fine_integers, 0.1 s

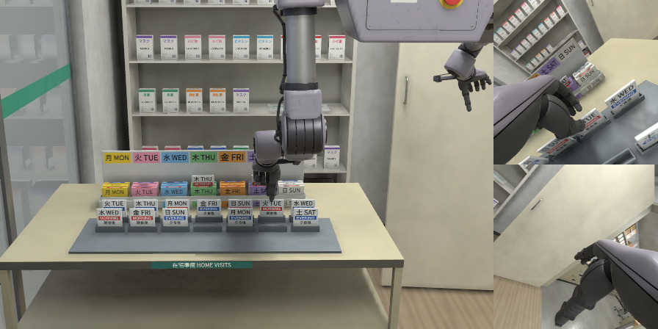R 768 -443 308, 25 -39 -89, 82 -40 41, 96, tips 15 -12 123, 26 105 124, 5 106 125, -16 106 122, -40 102 103. L 406 249 95, 11 -1 -99, -99 5 -11, 16, tips 15 -31 124, 22 -62 125, 5 -62 125, -11 -40 66, -27 -37 59. Base. Camera -1249 340 700, 95 -1 -30, -1 -100 0
76786,-44254,30763,22923,13490,284,9600,1504,-1206,12306,2592,10543,12444,500,10634,12532,-1610,10619,12174,-3972,10202,10318,40575,24851,9532,-21094,22216,-1211,1551,1471,-3126,12403,2175,-6165,12536,500,-6189,12541,-1134,-4045,6594,-2696,-3718,5912,0,0,0

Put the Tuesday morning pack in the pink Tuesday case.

76790,-44265,30770,22923,13489,284,9600,1499,-1201,12307,2592,10539,12445,500,10631,12533,-1610,10615,12175,-3972,10200,10320,40574,24750,7832,-21095,22216,-1214,747,1471,-3526,12403,2175,-5665,12536,500,-5689,12541,-1136,-4044,6604,-2723,-3712,5921,9,-3,0
